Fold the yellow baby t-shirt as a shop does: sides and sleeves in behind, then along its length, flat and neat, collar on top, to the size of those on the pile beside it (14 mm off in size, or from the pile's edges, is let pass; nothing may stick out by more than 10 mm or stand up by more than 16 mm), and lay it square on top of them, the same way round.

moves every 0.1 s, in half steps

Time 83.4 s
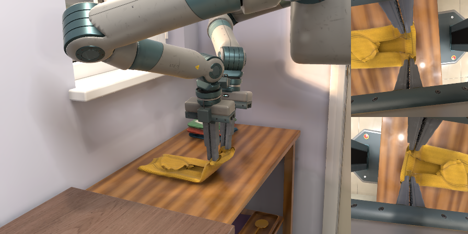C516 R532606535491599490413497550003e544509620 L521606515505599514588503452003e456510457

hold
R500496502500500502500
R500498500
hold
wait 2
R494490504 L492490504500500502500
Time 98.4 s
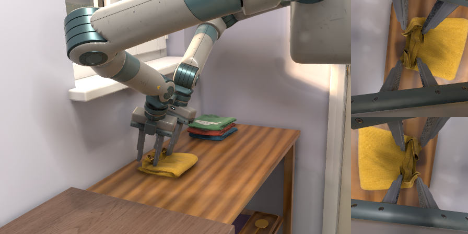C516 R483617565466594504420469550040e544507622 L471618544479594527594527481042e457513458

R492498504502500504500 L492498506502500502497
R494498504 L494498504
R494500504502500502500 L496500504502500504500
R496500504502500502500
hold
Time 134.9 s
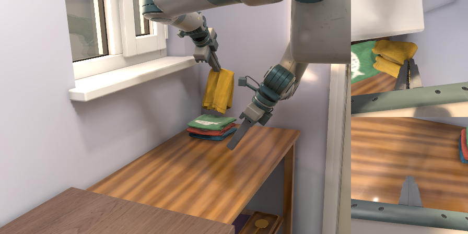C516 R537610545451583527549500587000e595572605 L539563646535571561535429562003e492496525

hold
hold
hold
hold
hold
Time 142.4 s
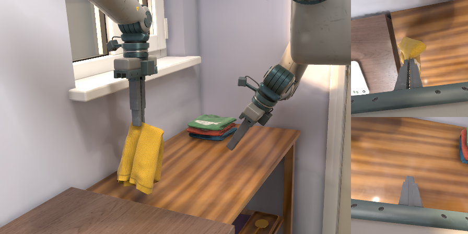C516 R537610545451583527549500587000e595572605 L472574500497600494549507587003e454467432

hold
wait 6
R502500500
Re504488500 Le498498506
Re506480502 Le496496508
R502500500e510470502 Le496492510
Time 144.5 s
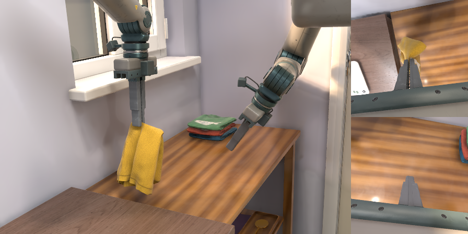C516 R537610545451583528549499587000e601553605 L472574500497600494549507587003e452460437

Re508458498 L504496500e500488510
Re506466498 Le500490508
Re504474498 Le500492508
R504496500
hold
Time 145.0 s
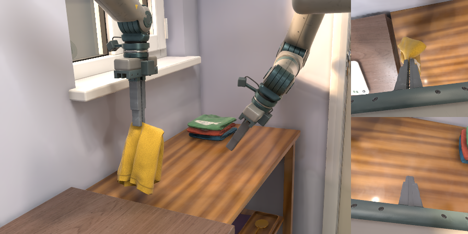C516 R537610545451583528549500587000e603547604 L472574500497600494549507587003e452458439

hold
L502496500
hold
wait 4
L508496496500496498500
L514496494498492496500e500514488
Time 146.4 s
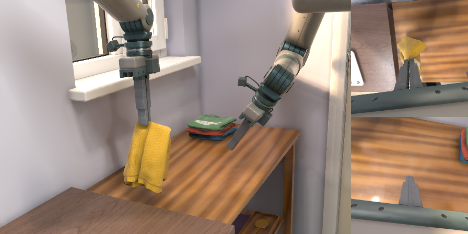C516 R537609545451583528549500587000e603546604 L476573498501600493540506591003e452461434

L532494487498480492500
L536492485496478492500
L538494483496478490500
L542492483494476490500
L543494481494474490500
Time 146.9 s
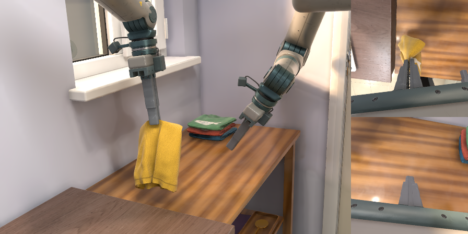C516 R537609545451583528549500587000e603546604 L484572495510599491524506597003e453463432

L545494481492474490500
L547494479492472490500
L549494479492472490500
L551494479490472490500
L553496477490472490500e500504496
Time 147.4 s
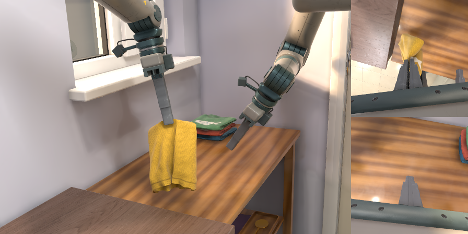C516 R537609545451583528549500587000e603546604 L493571490519598488505511599003e453465429

L555496478488470490500e500506498
L557496478486470490500
L557496476484470490500
L559498476484470490500
L561498474482468489500
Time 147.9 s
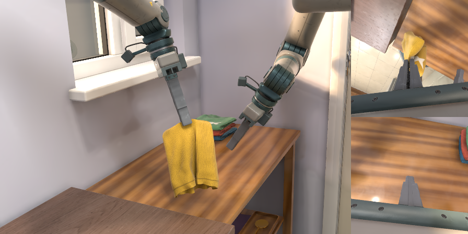C516 R537609545451583528549500587000e603546604 L505571486529594484485521597003e453467429

L565498474482468491500
L569498472480468491500
L575500472478466491500e502522510
L577500470476466489500e502522512
L579502468474466489500
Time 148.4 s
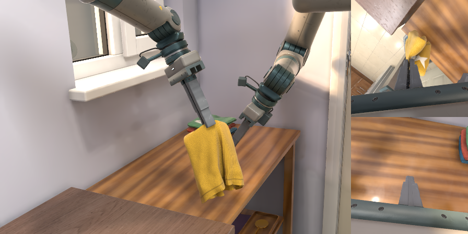C516 R537609545451583528549500587000e603546604 L519571480539589478465537586003e454472430

L581504468474466489500
L579504468474466491500
L577504468472468493500
L573504470474470493500
L569506472474472493500
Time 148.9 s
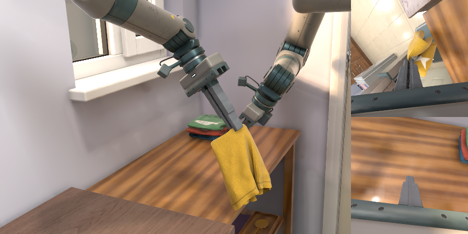C516 R537609545451583528549500587000e603546604 L534572473550582472449554567003e455479432

L563508476476474495500
L557508478478478497500e506528512
L547508481482480497500e506522512
L538510483484484500500e504520506
L528516485486484500500e506520504
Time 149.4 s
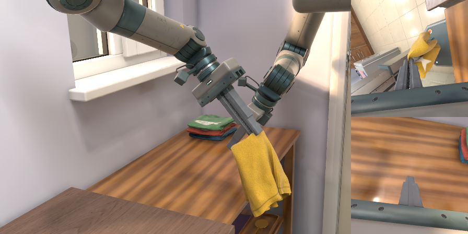C516 R537610545451583528549500587000e603546604 L544574469556577469442563552003e456485434

L524522487488486502500e508526502
L520532489488488502500
L518540491490490502500
L516546492492490502500
L514550492492490502500e518546491
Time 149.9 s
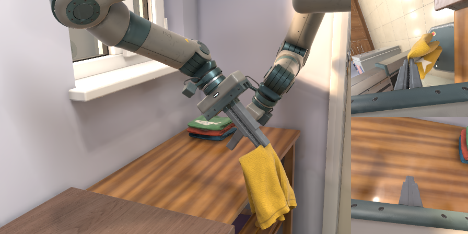C516 R537609545451583528549500587000e603546604 L548581467558575467437566541003e458492434

L512550494e522552483
L508548496496494502500e522550483
L506546496e518538491
L504542498
L502540500
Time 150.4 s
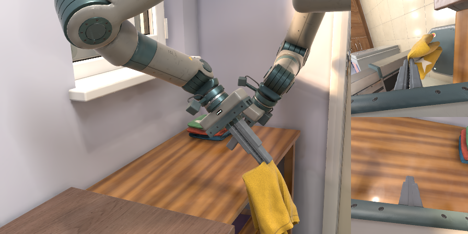C516 R537609545451583528549500587000e603546604 L549591466559574467435567537003e462501432

L500538502
L500526500
hold
hold
L502500500
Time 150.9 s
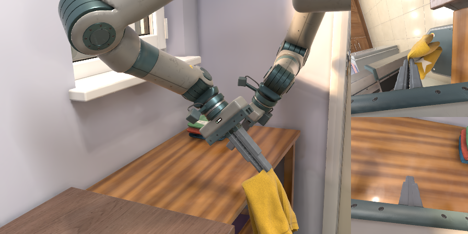C516 R537609545451583528549500587000e603546604 L549596467558574468435567537003e463503432

hold
hold
hold
L502510500
L500520500
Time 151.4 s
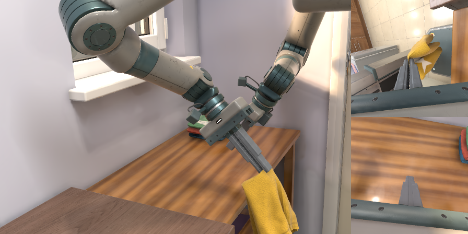C516 R537609545451583528549500587000e603546604 L549597467558574468435567537003e463503432

L500530500
L498530502
L498530502
L496526504
L498524504
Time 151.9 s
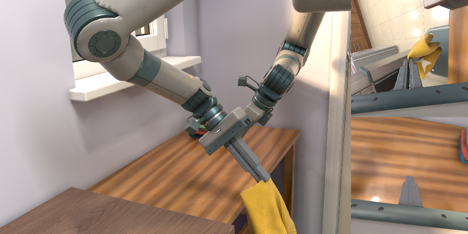C516 R537609545451583528549500587000e603546604 L548603467559574467435567537003e465507433

L498520502
L498514502
L500506500
hold
hold
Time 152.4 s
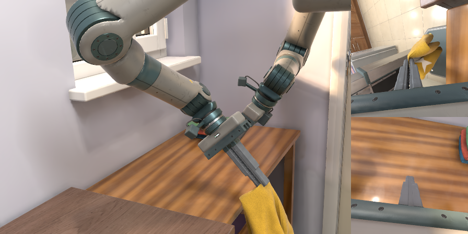C516 R537609545451583528549500587000e603546604 L548606467558574468435567537003e466508434

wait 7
L502504500
L502510500
L502514500
L500518500
L500520500
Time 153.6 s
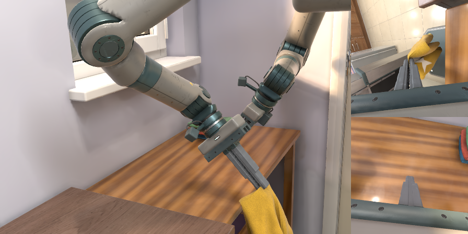C516 R537609545451583528549500587000e603546604 L548608467558574468435567537003e466509434

L500522500
L498524502
L498524502
L496526504
L496524504
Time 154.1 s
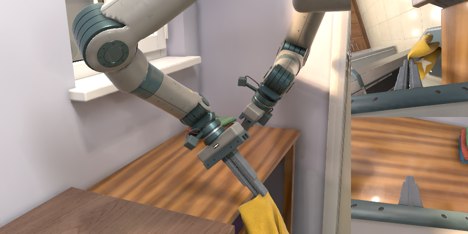C516 R537609545451583528549500587000e603546604 L547613468559574467435567537003e468512435

L494524504
L492522504
L492520506e502506514
L490518506
L488514508
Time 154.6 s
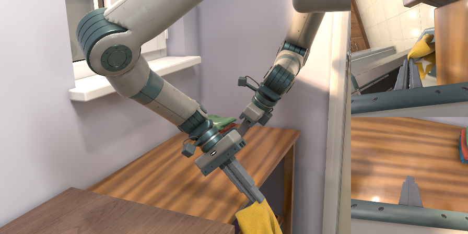C516 R537609545451583528549500587000e603546604 L545618469559574467435567537003e469514437

L486510510
L482508511
L478506513
L474506515
L472506517
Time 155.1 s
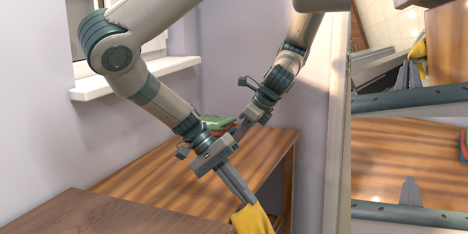C516 R537609545451583528549500587000e603546604 L541620471558574468435567537003e469514438

L468506517
L467504519
L467502519
L469500519
L470500517
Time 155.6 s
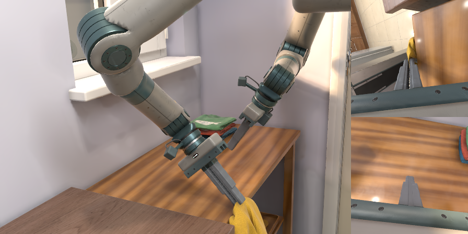C516 R537609545451583528549500587000e603546604 L535621475559574468435567537003e468514440

L472500517
L472500517500500502500
L472500517
L474498517502500504500
L474498515502500504500
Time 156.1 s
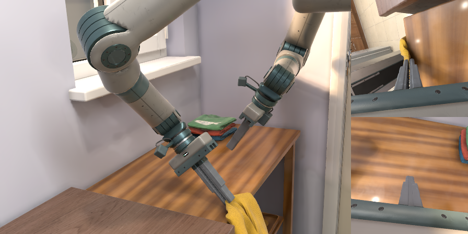C516 R537609545451583528549500587000e603546604 L528621479558575468435566537003e468513442

L476498515502500504500
L476500515502500504500
L478500515502500504500
L478500513502500504500
L480498513502500504500
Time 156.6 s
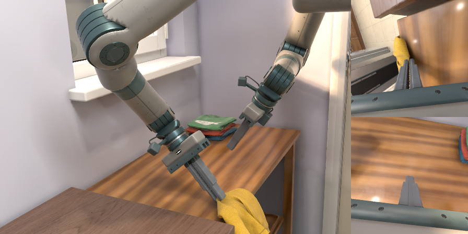C516 R537609545451583528549500587000e603546604 L523621482556576469433564537003e467512444

L482498511502500504500
L484498512502500504500
L486498510502500504500
L488498510
L490498508502500502500
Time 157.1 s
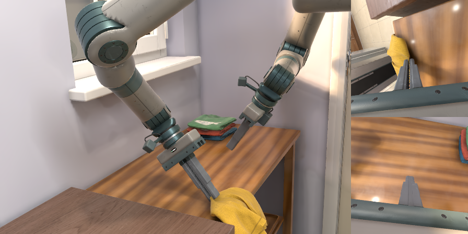C516 R537609545451583528549500587000e603546604 L519621484554578470432562538003e467511445

hold
hold
L500500500
hold
hold
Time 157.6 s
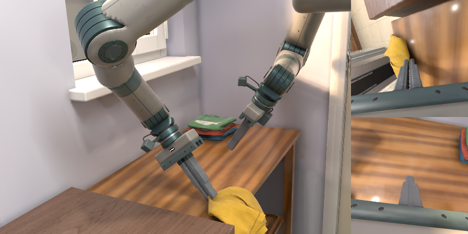C516 R537609545451583528549500587000e603546604 L518621485554579470431562539003e467511445

hold
hold
hold
hold
hold
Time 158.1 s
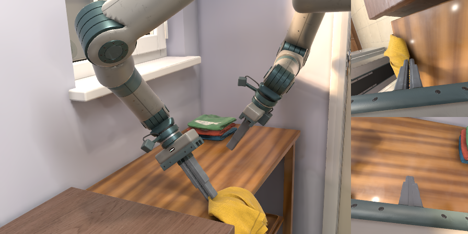C516 R537609545451583528549500587000e603546604 L518621485554579470431562539003e467511445

hold
hold
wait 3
L498498502
L496498504500500502500
L492498506
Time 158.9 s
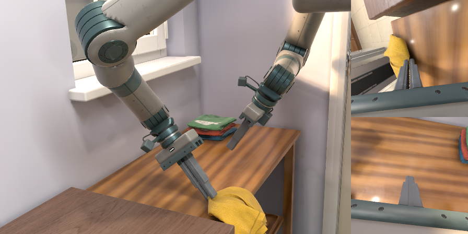C516 R537609545451583528549500587000e603546604 L518621485554579470431562539003e467511445

L490498506
L488498508502500502500
L488498508
L486500510502500504500
L484500510e496492512
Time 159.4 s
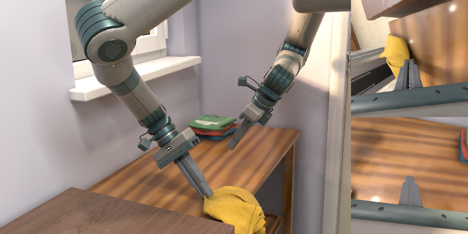C516 R537609545451583528549500587000e603546604 L515621487553580471431560539003e466510446

L484498512502500504500
L484498512502500504500
L482498513504500504500
L480500515504500506500
L478500515
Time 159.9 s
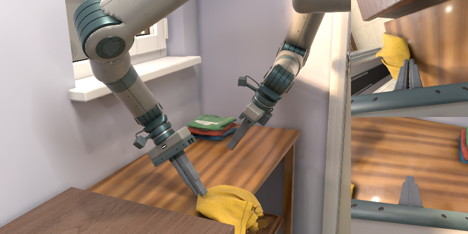C516 R537609545451583528549500587000e603546604 L512621489551581472429558540003e465508447

L478500515502500506500
L476498517504500506500
L476498517504500506500
L476498517504500506500
L478500517504500508500
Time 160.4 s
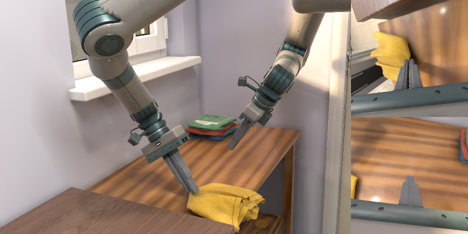C516 R537609545451583528549500587000e603546604 L506621493547584474427554541003e465507449

L475500519504500508500
L475500519504500508500
L473498519504500508500
L473498519506500508500
L473498521506500508500
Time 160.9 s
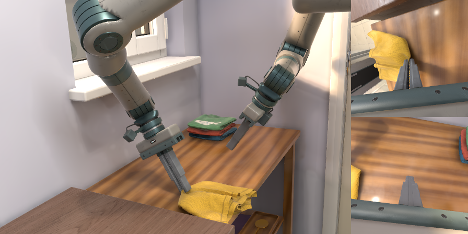C516 R537609545451583528549500587000e603546604 L501622497543587476424550542003e464506450

L473498521506500510500
L473498521506500510500
L475498521506500510500
L477500519506500510500
L475500519506500510500
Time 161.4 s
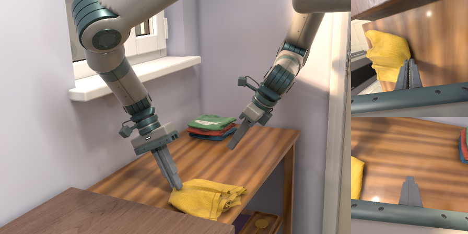C516 R537609545451583528549500587000e603546604 L495622502537591479421542544003e464504452

L475500519506500510500
L475498519506500510500
L477498519506500510500
L479498519506500510500
L479500517506500510500
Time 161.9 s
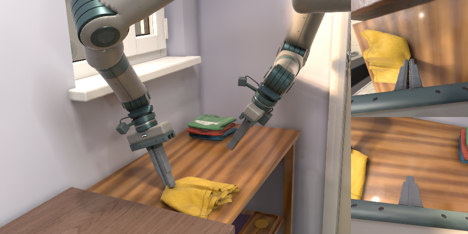C516 R537609545451583528549500587000e603546604 L490622506531594483418535546003e463503453

L482500515506500510500
L482500513506500510500
L484498514506500508500e498490510
L486498514504500508500e498490512
L488498512504500508500
